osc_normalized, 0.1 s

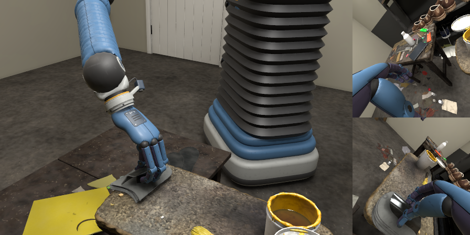R 678 -628 31, 1 0 -100, 80 60 0, 27, tips 15 19 144, 23 61 143, 6 62 143, -10 61 138. L 854 -143 178, 0 0 -100, -100 0 0, 116, tips 15 27 139, 23 -111 142, 6 -111 142, -11 -112 137. Camera 1261 -685 458, -87 19 -45, 21 98 1

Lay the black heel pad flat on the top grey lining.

[0.000, 0.000, 0.000, 0.000, 0.000, 0.000, 0.59, 0.000, -0.008, 0.000, 0.003, 0.008, 0.005, 0.001, 0.006, 0.006, 0.000, 0.000, 0.000, 0.000, 0.000, 0.000, 0.000, 0.000, 0.000, -1.00, 0.000, 0.000, 0.000, 0.000, 0.000, 0.000, 0.000, 0.000, 0.000, 0.000, 0.000, 0.000]
